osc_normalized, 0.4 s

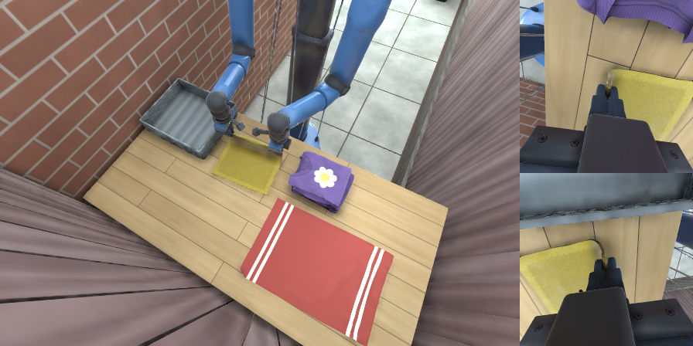R 405 -121 93, -11 0 -99, -99 -9 11, 6. L 382 110 93, -12 0 -99, 99 7 -12, 5. Base. Camera 846 314 977, -35 -23 -91, -50 87 -3

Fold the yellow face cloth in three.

[0.000, 0.003, 0.001, 0.001, 0.009, 0.000, 0.84, 0.000, 0.000, 0.000, 0.000, 0.000, 0.000, 0.86, 0.000, 0.000, 0.000]
